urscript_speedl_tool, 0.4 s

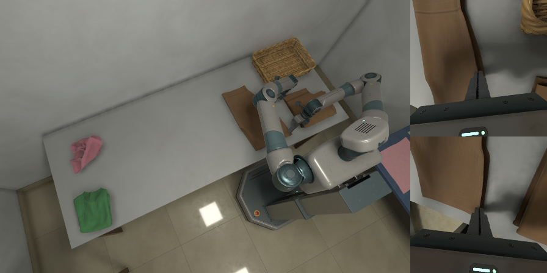R 620 1487 571, -25 93 -26, 84 34 41, 2. L 483 1487 767, -31 94 -15, 74 34 58, 2. Base. Camera 1519, 3 94 33, 100 -3 0

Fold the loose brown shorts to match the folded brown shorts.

speedl(in_tool([-0.001, 0.001, 0.001, 0.03, 0.01, 0.00]), a=5) # right
rq_move(255) # right
speedl(in_tool([0.001, 0.001, -0.001, 0.03, 0.01, 0.00]), a=5) # left
rq_move(255) # left
set_base([0.000, 0.000, 0.000])
